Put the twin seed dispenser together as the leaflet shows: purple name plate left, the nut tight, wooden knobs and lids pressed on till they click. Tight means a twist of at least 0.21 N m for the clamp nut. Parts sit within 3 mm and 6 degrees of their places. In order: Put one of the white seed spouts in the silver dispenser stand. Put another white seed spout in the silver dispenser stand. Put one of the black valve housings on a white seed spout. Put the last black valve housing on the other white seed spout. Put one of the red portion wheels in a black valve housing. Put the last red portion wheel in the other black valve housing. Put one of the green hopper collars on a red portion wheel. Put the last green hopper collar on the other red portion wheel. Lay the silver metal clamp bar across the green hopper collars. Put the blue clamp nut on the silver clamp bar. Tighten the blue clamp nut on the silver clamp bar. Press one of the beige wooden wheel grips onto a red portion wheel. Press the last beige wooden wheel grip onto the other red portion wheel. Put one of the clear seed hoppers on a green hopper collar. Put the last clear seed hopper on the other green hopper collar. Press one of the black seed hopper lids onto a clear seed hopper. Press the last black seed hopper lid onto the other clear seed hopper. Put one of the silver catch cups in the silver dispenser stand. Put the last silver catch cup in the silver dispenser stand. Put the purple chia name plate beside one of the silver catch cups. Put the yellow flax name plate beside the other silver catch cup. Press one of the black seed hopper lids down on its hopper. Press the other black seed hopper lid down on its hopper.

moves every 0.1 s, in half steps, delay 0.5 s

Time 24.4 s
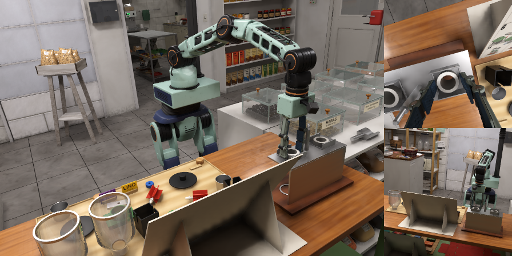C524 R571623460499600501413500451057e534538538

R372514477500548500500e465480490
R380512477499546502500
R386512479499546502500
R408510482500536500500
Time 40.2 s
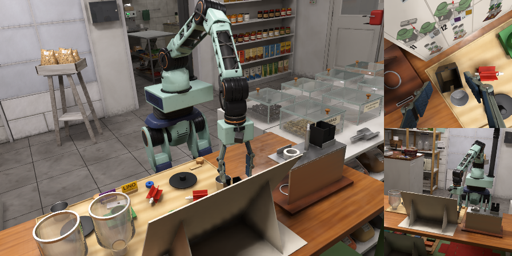C524 R525640454500600500403500474075e514523527

R497544500
R500526500
hold
R500500500
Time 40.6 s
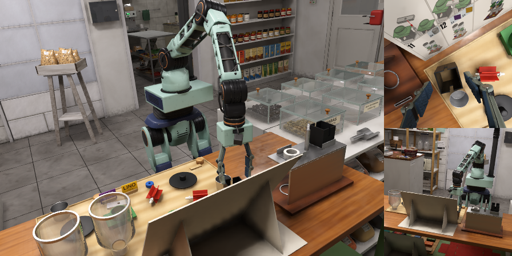C524 R525644455500600500404500473075e515523527

R500500500500500500460
R500500500500500500460
R500500500500500500460
R500500500500500500460
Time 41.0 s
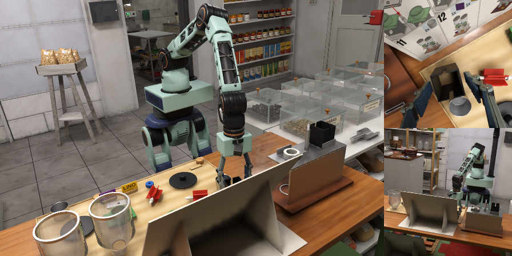C524 R525651456500600500404500473076e516527525

R500500500500500500460
R500500500500500500490
R500500500500500500490
R500500500500500500490
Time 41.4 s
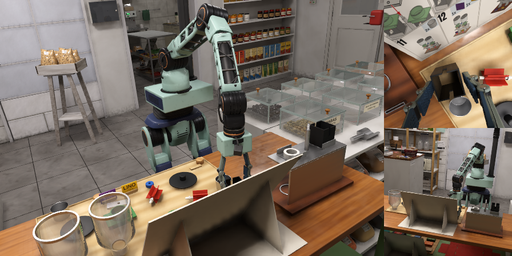C524 R525651456500600500404500473063e516527525

hold
hold
hold
hold
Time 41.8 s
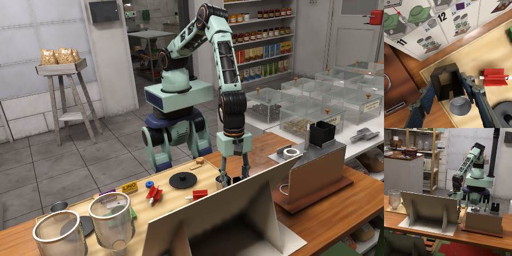C524 R525651456500600500404500473056e516527525

R500464500
R502424501
R510392503500498500500
R527380504500496500500
R553388505500494500500
R579398507497490500500
R598416510497486500500
R612426511497484498500
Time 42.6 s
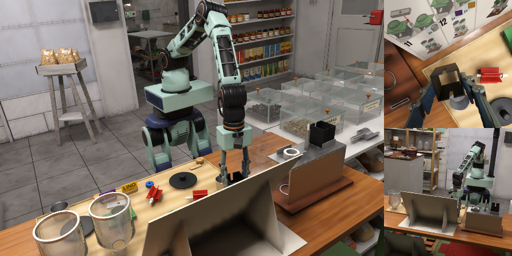C524 R525643456500600500404500473056e515523527

R614442512497484498500
R614452515495484497500
R596470514495484497500
R571486511497488498500
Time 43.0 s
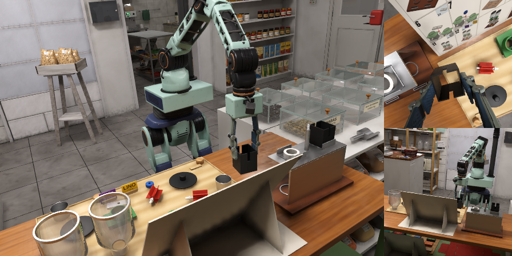C524 R535619457500600498405500468056e515513536

R541512504498494499500
R518530503e516514502
R506524502
R500508500
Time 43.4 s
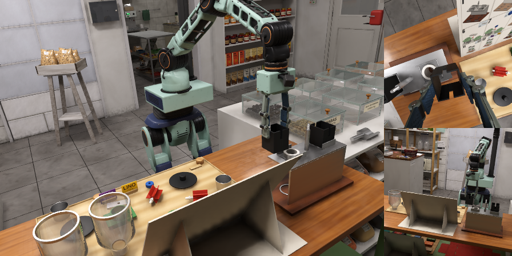C524 R560605460502600495410500457056e522514540

hold
hold
R501506498501498498500
R501512498
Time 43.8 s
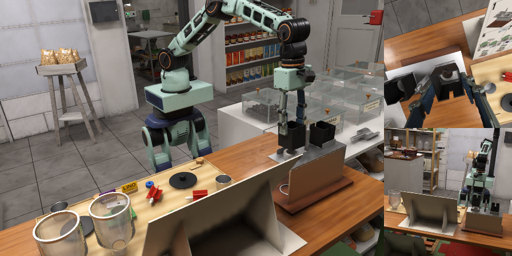C524 R570606461503600494413500452056e526518541

R500512500498498499500
R499506502
R500502503
R499504502
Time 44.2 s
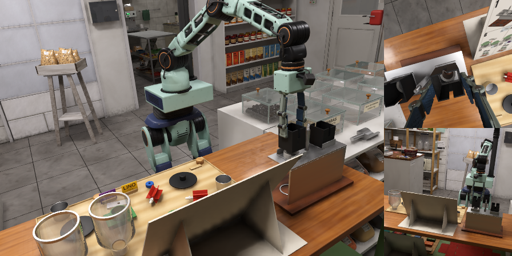C524 R571607461503600494413500451056e526518540

R499506502502500501500
R500506500503500502500
R502506497508500503500
R502508494511500505500
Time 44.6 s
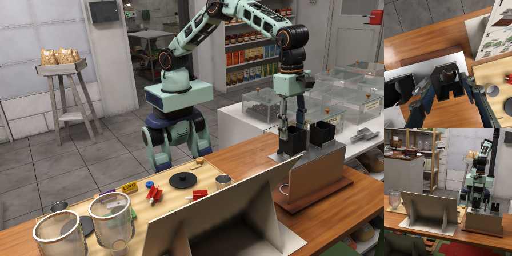C524 R571609461504600493413500450056e526518541

hold
R501502498502500501500
hold
R500500500
